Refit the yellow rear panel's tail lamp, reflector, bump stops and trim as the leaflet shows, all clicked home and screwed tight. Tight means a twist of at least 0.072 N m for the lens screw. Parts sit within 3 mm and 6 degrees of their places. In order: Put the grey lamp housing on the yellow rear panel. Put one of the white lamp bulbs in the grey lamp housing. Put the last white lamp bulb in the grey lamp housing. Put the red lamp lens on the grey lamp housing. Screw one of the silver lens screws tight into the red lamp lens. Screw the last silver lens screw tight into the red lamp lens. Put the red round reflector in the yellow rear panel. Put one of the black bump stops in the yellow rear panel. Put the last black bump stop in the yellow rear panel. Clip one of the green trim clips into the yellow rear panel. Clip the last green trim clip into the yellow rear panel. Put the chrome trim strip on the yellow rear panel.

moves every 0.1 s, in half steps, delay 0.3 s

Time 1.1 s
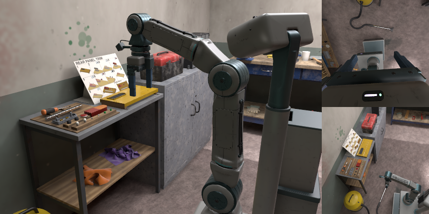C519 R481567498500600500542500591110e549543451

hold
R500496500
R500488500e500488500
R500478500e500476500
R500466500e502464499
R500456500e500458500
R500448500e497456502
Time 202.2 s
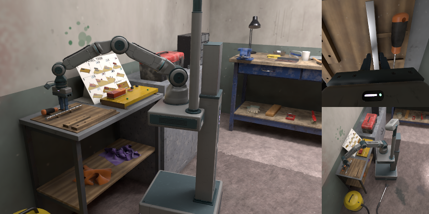C519 R362634633500600500414500551026e442543651

hold
R500500500500500500474
hold
hold
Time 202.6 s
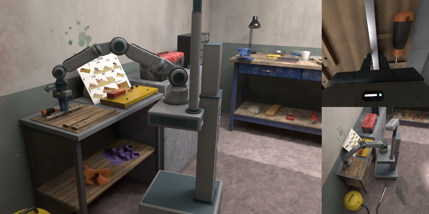C519 R362636633500600500414500551026e441544651

hold
hold
hold
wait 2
R500496500
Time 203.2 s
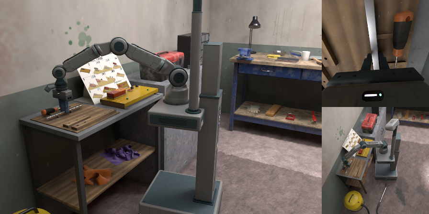C519 R362636633500600500414500551018e441544651

R501480502
R501462502
R502460503
R505466503
R515452509
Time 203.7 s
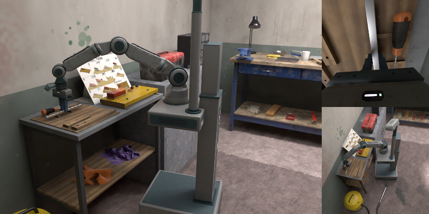C519 R362632633500600500414500551018e442542651

R526434517
R543432529e547432511
R559446540
R574466549
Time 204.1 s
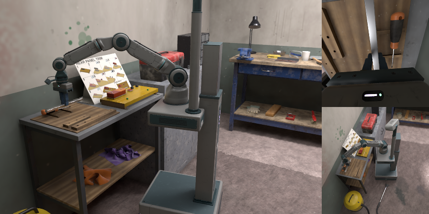C519 R364622635500600500414500551018e447535653

R584484556
R590494559
R591498561502498499500
R592500562
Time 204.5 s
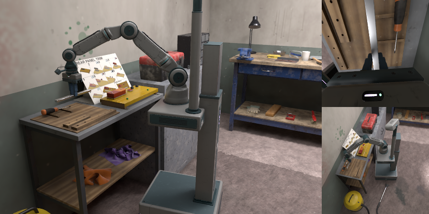C519 R377614643500600500414500551018e456523656

R591500564
R591500561
R590500559
R591500561
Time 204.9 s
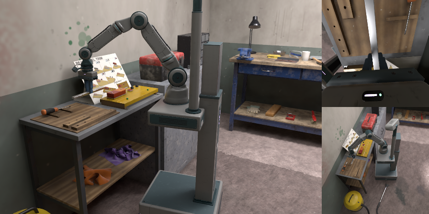C519 R398614659500600500413500550018e473509664

R591500561
R591498561
R591498561
R589500562
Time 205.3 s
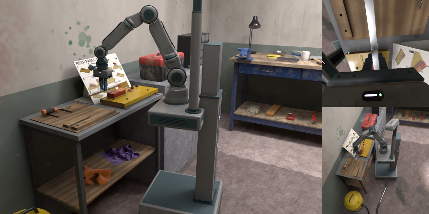C519 R415614670500600500413500550018e484503667

R589500562
R591500561
R591500561
R586506557
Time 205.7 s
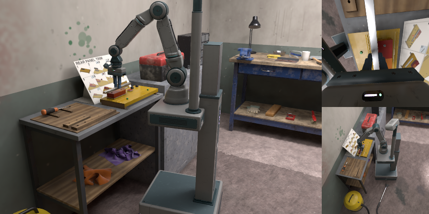C519 R434614683500600500413500550018e498498670

R580514554500500500500
R566528545
R550540534
R530540522
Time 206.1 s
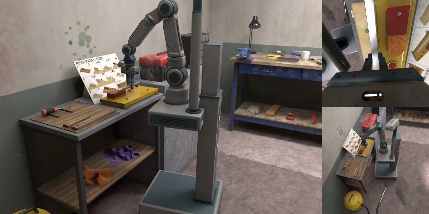C519 R455615698500600500413500550018e512495670

R517530512
R508516504
R503506500
hold
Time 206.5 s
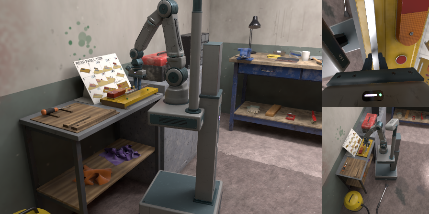C519 R462623703500600500413500550018e509496673

hold
R497508500500498500500
R494516499
R496516498
R499512498
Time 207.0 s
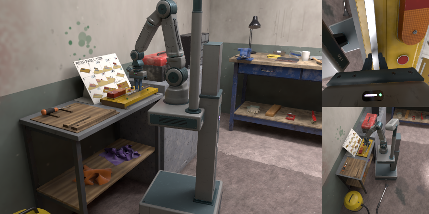C519 R463624703500600500413500550018e509496673

R500516500
R498522501
R500522500
R500520500
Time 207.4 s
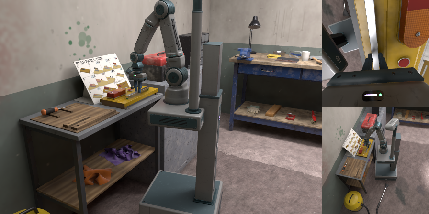C519 R462628703500600500413500549018e504497675

R500518503
R500520503
hold
hold
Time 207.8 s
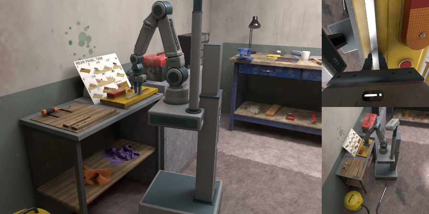C519 R462630703500600500413500549018e502497676

R500508500
R500498500
R500496500
R500494500
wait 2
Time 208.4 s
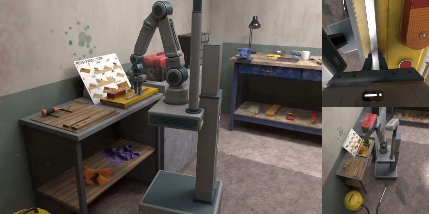C519 R462630703500600500413500549018e503497676

R500494500500500500510
hold
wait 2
R500494500
R500480500
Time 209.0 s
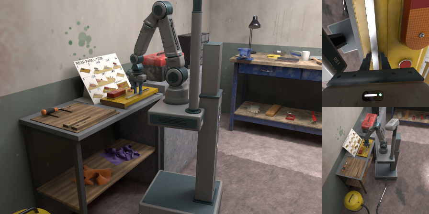C519 R462629703500600500413500549028e503497676

R500472500500504500500
R498470501500512500500
R492462503499528498500
R488446507499546498500
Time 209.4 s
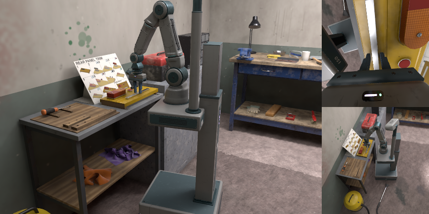C519 R462626703500600500413500549028e507496674

R485432510500562500500
R483424511500574500500
R483420511500580500500
R481420512500580500500
